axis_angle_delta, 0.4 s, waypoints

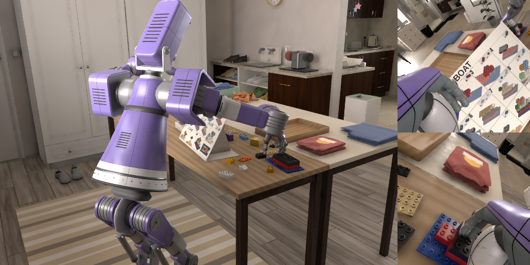R 553 -335 865, -3 8 -100, 77 -63 -8, 74, tips 15 1 124, 23 89 125, 6 90 125, -10 40 66. L 607 224 1114, 1 0 -100, -51 86 0, 46, tips 15 -17 124, 23 -78 125, 6 -78 125, -10 -41 66. Base. Camera -1073 -834 1498, 83 47 -30, 48 -88 -3

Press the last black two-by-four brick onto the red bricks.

right position: -0.4 0.2 -0.3; rotation: 0.03 0.99 0.10 3.6; gripper: 7.8; thumb: 0.0 0.0 0.0; index: 0.2 0.5 0.0; middle: 0.0 0.4 0.1; ring: 0.0 0.0 -0.2
left position: 0.3 -0.1 -0.1; rotation: 0.40 0.92 0.00 0.2; gripper: 4.6; thumb: 0.0 0.0 0.0; index: 0.0 0.0 0.0; ring: 0.0 0.0 -0.1
base: 0.0 0.0 0.0
